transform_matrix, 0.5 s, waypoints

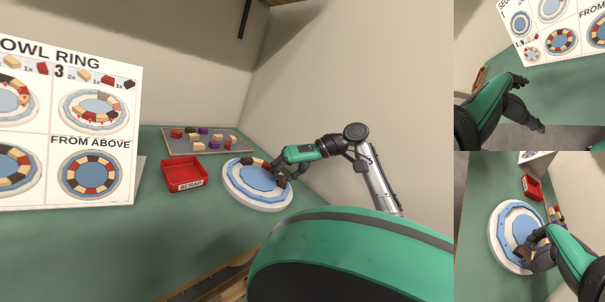R 248 -541 50, 10 -15 -98, 84 54 0, 27, tips 15 24 124, 24 66 126, 7 66 126, -10 43 57, -22 42 51. L 433 148 124, 0 0 -100, -100 0 0, 96, tips 15 12 123, 21 -106 124, 4 -106 125, -13 -107 122, -28 -104 102. Base. Head -52 18. Camera 200 -74 314, 45 -75 -48, -75 -61 25
right matrix: -0.534 0.839 0.102 0.248 0.826 0.544 -0.150 -0.541 -0.181 0.004 -0.983 0.050; gripper: 0.027; thumb: 0.015 0.024 0.124; index: 0.024 0.066 0.126; middle: 0.007 0.066 0.126; ring: -0.010 0.043 0.057; little: -0.022 0.042 0.051
left matrix: 0.002 -1.000 0.004 0.433 -1.000 -0.002 -0.001 0.148 0.001 -0.004 -1.000 0.124; gripper: 0.096; thumb: 0.015 0.012 0.123; index: 0.021 -0.106 0.124; middle: 0.004 -0.106 0.125; ring: -0.013 -0.107 0.122; little: -0.028 -0.104 0.102
base: 0.000 0.000 0.000
head: -0.913 0.316

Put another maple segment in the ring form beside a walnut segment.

right matrix: -0.118 0.993 0.021 0.296 0.981 0.119 -0.150 -0.558 -0.152 0.003 -0.988 0.086; gripper: 0.056; thumb: 0.015 0.012 0.124; index: 0.024 0.083 0.126; middle: 0.007 0.082 0.126; ring: -0.010 0.040 0.062; little: -0.021 0.040 0.056
left matrix: 0.001 -1.000 0.003 0.433 -1.000 -0.001 -0.002 0.148 0.002 -0.003 -1.000 0.124
